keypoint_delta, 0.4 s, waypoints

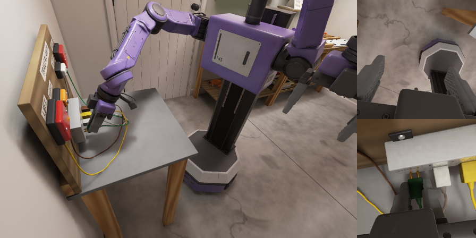R -251 443 427, -45 87 -22, -44 0 90, 21. L 302 204 261, 0 100 0, -71 0 70, 94. Base. Camera 1289, 7 66 74, 99 -10 0

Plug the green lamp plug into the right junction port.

R478500489490500519508499482 L501499500 B500500500
